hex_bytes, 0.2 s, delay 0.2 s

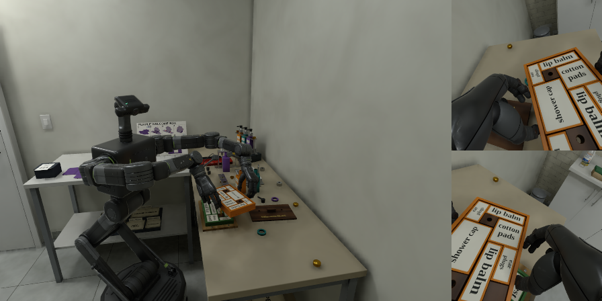R -49 591 1005, 27 95 15, 38 4 -93, 50, tips 14 14 124, 24 79 125, 6 79 125, -10 40 66, -22 39 60. L 88 590 1085, -27 95 -15, -61 -5 79, 50, tips 14 -14 125, 24 -79 125, 6 -79 125, -10 -40 66, -21 -39 60. Base. Camera 719, 0 32 95, 100 0 0

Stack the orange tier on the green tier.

8038038048008008008198008008008008008008008008008008008008008008007FC7FC8028008008007A07FF7F37FD8008008008008008008008008008008008007AA8297E3
